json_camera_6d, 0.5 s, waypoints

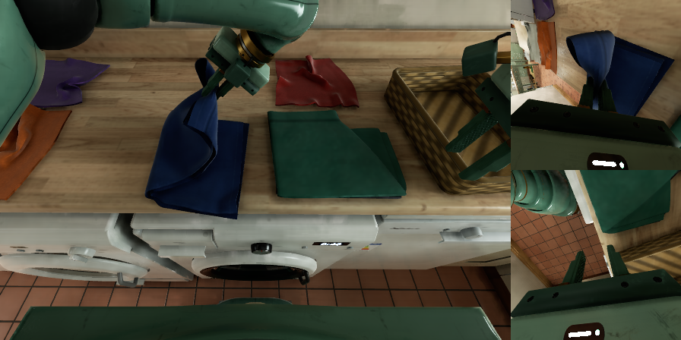R 308 -17 312, 0 56 83, 12 -82 56, 41. L -94 -162 450, -68 37 63, 73 43 54, 10. Base. Head 0 56. Camera 1338, 0 -56 -83
{"right": {"position": [0.308, -0.017, 0.312], "rotation": [-0.993, -0.100, 0.066, 0.120, -0.820, 0.560], "gripper": 0.041}, "left": {"position": [-0.094, -0.162, 0.450], "rotation": [0.075, -0.826, 0.559, 0.726, 0.430, 0.537], "gripper": 0.010}, "base": [0.000, 0.000, 0.000], "head": [0.001, 0.980]}

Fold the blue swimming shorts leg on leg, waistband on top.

{"right": {"position": [0.308, -0.017, 0.312], "rotation": [-0.993, -0.101, 0.065, 0.120, -0.820, 0.560], "gripper": 0.041}, "left": {"position": [-0.051, -0.133, 0.487], "rotation": [0.076, -0.828, 0.556, 0.681, 0.450, 0.577], "gripper": 0.007}, "base": [0.000, 0.000, 0.000], "head": [0.001, 0.979]}
